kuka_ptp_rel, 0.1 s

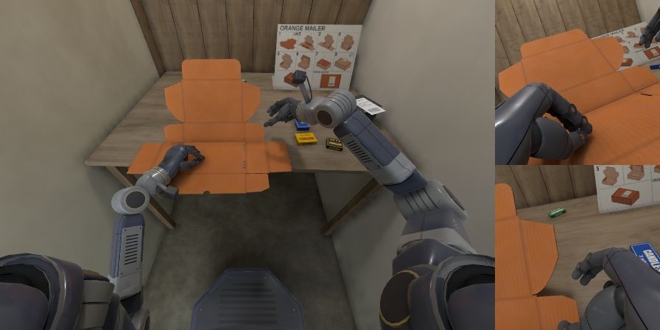R joints 41 71 -65 95 54 -60 80, 609 -77 108, 21 71 -67, 96 -29 0, 57, tips 15 11 124, 24 83 125, 7 83 125, -10 40 66, -21 39 59. L joints 99 14 -87 119 57 -47 -17, 499 170 14, 56 -48 -68, -75 6 -66, 0, tips 16 -46 123, 26 -50 125, 6 -53 125, -10 -41 62, -22 -39 56. Torso joints 367. Base. Head 0 50. Camera 107 0 444, 65 0 -76, 0 -100 0

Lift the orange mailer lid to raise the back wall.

R: GRIP(57.2)
L: PTP_REL {A1 -0.33, A2 0.13, A3 0.31, A4 0.15, A5 -0.12, A6 -0.07, A7 0.32}
